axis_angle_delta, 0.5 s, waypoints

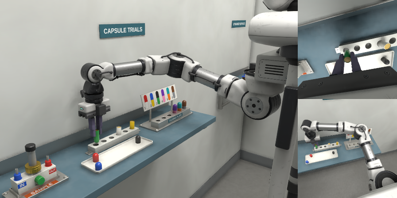R 710 350 74, 0 0 -100, 1 -100 0, 19. Base. Camera -37 940 484, 61 -74 -29, -77 -64 0

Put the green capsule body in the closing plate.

position: -1.8 -8.7 4.6; rotation: 0.18 -0.34 0.92 0.5; gripper: 1.6
base: 0.0 0.0 0.0
